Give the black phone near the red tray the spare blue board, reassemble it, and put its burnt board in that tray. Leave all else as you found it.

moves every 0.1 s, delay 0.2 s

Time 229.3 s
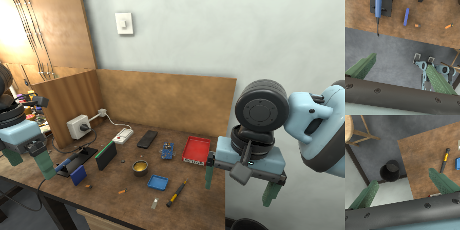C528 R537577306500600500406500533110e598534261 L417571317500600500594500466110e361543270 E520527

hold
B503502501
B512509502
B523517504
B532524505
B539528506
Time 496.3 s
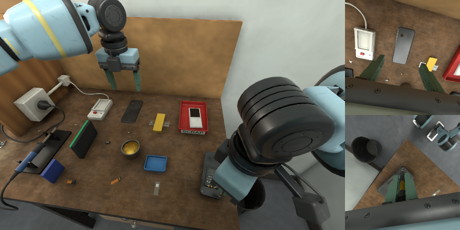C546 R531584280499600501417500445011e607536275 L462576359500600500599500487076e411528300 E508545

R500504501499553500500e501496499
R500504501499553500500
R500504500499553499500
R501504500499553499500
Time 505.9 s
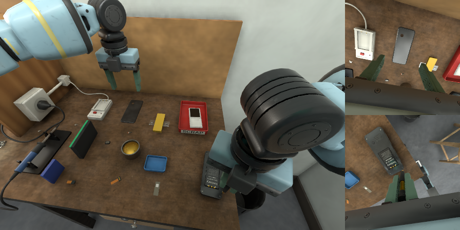C546 R531582281499600500595501470011e606542275 L461576359500600500599500487076e411528300 E508545

R500500500501448500500
R500500500500448501500e502492499
R500500500500447501500e504488498
R500500500501447500500
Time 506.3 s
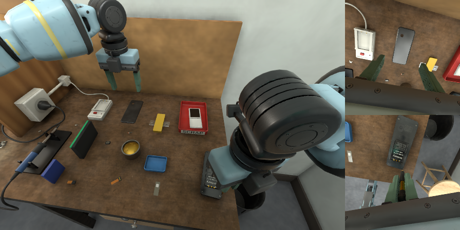C546 R531582281500600500588500547011e606542275 L461577359500600500599500487076e411528300 E508545

R500500500501451500500
R500500500500470500500
R500500500500490500500
R500500500
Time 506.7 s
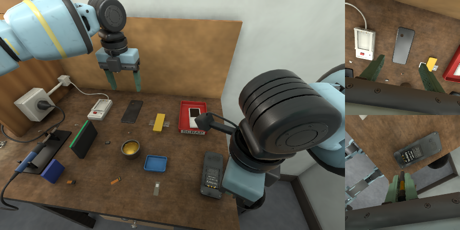C546 R531582281500600500534500594011e606542275 L462577359500600500599500487076e411528300 E508545

hold
R500501500
R500506500
R500511500500503500500
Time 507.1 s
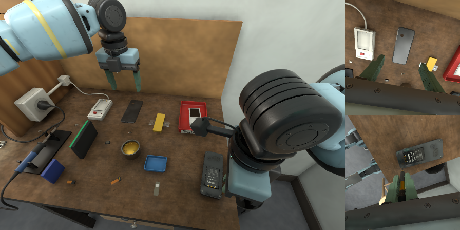C546 R531582281500600500531500595011e606542275 L461577359500600500599500487076e411528300 E508545

R500509500500521500500e502501499
R501504500499540500500e501497499
R501504500499549500500e502499499
R501504500499550500500e501499499
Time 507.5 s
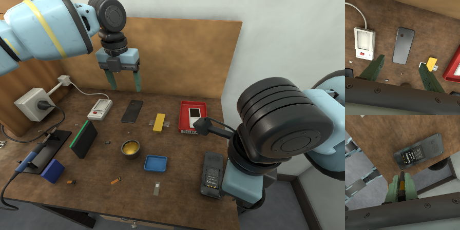C546 R531584281499600500558500581011e607542275 L461577359500600500599500487076e411528301 E508545

R501504500499550499500
R500504500499551499500
R500504500500551499500
R500504499500551499500e501496500
